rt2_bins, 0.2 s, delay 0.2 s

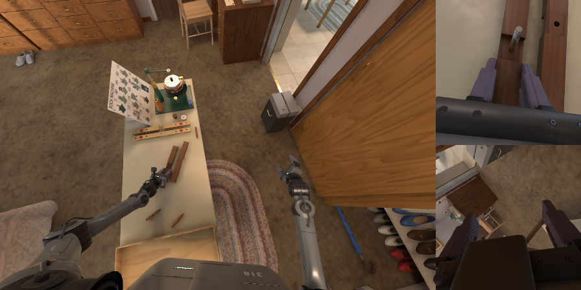R 437 -369 204, 72 -12 -69, -62 34 -71, 94. L 386 365 21, 66 -11 -74, -16 -99 0, 35. Base. Camera 216 4 1012, 36 2 -93, 7 -100 0

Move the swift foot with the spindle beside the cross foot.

0 128 128 128 128 128 128 0 128 128 127 128 128 128 108 128 128 128
